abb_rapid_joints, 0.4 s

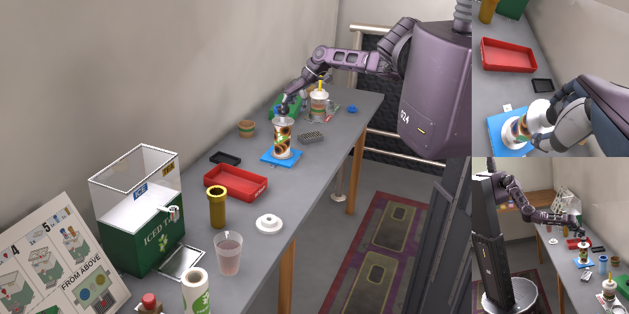R joints -47 49 60 65 97 -64 -64, 157 -636 201, 0 0 -100, 100 -5 0, 31, tips 13 12 104, 12 74 105, 5 37 62, -8 34 55, -18 32 50. Torso joints 762. Base. Camera 588 698 845, -14 -85 -51, -98 18 -2
MoveAbsJ [-47.5,49.0,60.1,64.8,96.9,-63.5,-64.3], vmax, fine, tool0;
g_MoveTo 31.4;
Set_thumb [12.9,11.6,104.2];
Set_index [11.9,74.4,105.4];
Set_middle [5.1,36.6,62.1];
Set_ring [-8.5,33.7,55.4];
Set_little [-17.9,32.4,49.5];
Set_torso [762.1];
Set_base [0.0,0.0,0.0];

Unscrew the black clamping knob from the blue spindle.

MoveAbsJ [-40.6,56.1,58.4,44.8,99.7,-68.5,-76.5], vmax, fine, tool0;
g_MoveTo 27.1;
Set_thumb [13.0,11.6,104.3];
Set_index [12.4,65.6,104.7];
Set_middle [5.1,36.6,62.2];
Set_ring [-8.5,33.7,55.9];
Set_little [-17.6,32.4,49.5];
Set_base [-0.1,0.0,-0.1];
